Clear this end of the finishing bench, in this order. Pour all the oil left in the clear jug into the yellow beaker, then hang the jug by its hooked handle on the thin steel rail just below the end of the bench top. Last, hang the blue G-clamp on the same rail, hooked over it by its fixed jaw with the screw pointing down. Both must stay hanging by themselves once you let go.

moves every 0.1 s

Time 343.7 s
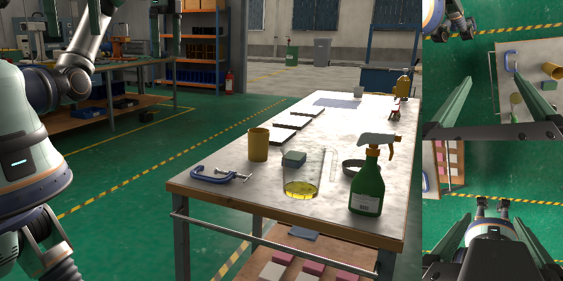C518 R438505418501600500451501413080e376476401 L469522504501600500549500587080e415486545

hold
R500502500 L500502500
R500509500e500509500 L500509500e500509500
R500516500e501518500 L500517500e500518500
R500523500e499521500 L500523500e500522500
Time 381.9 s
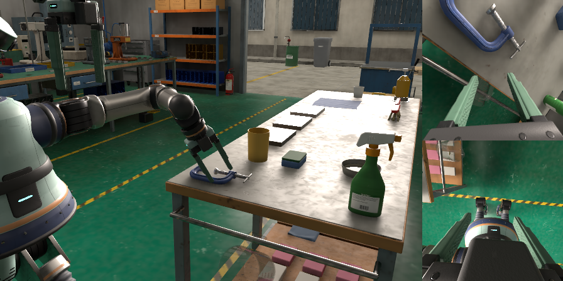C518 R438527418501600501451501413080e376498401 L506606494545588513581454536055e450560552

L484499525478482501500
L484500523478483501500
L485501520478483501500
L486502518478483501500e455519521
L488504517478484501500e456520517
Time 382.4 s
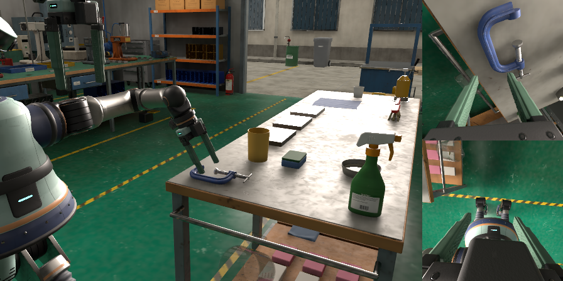C518 R438527418501600501451501413080e376498401 L498606506543590492565475572055e427567568

L489505514479485500500
L491504511484488500500
L495502507490493500500
L498501503495497500500
hold
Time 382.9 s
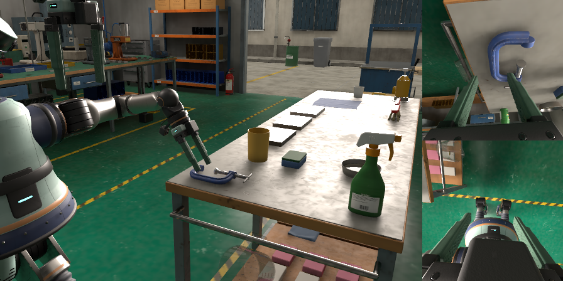C518 R438527418501600501451501413080e376499401 L493608512547585475547500588055e411573571

hold
hold
hold
hold
L500501501
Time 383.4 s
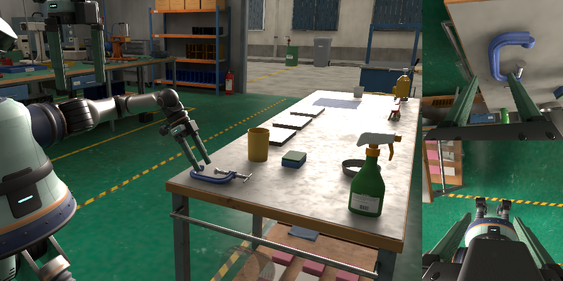C518 R438527418501600500451501413080e376499401 L493608512547584475547500588055e411573571

hold
hold
hold
L502503500
L505508499
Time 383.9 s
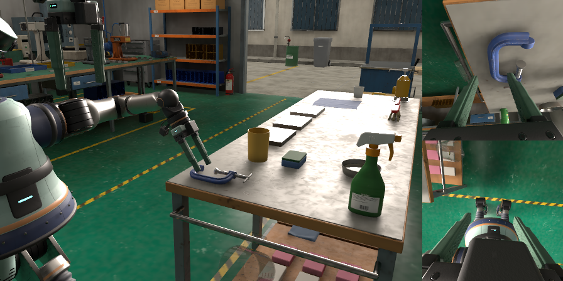C518 R438527418501600500451501413080e376499401 L494608512547584475547500588055e411573571

L509515498500500501500
L511521497500499501487
L511520496
L509517495
L506511497
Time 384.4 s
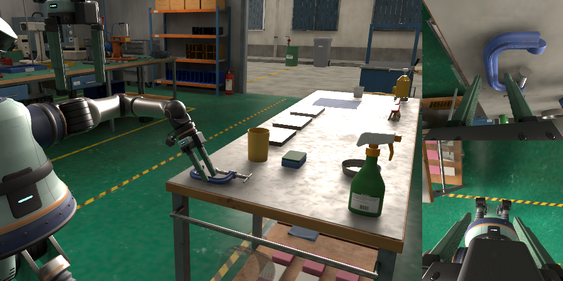C518 R438527418501600500451501413080e376499401 L499618510547585476547500588042e416571571

L504507498
hold
L500502499500500500460
L500502499499501500460
L500502499499501501460
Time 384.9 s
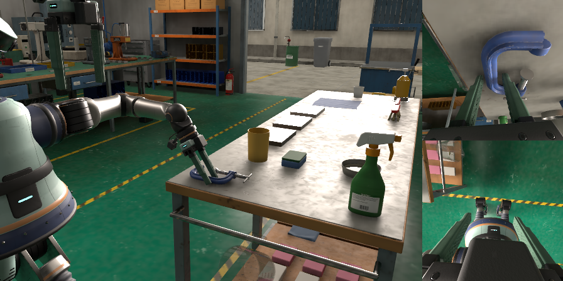C518 R438527418501600500451501413080e376499401 L500619510548585476546499589031e416571571

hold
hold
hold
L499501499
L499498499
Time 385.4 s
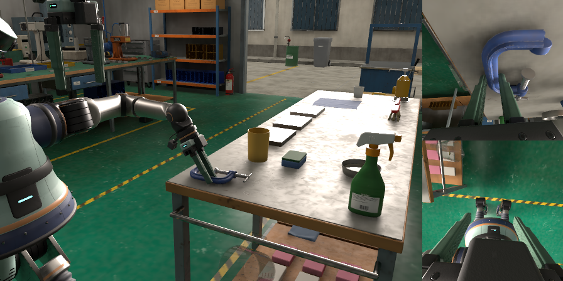C518 R438527418501600501451501413080e376499401 L500619510547585476547500588022e417571571

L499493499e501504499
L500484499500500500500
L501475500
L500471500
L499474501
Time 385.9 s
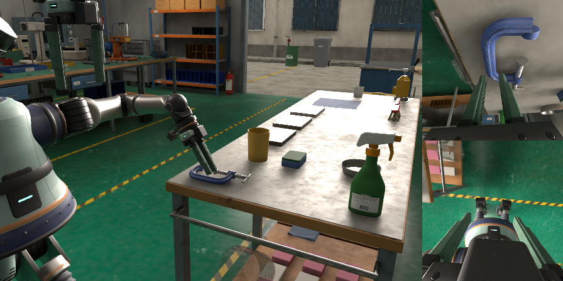C518 R438527418501600501451501413080e376498401 L500610510547585475547500588020e418571570

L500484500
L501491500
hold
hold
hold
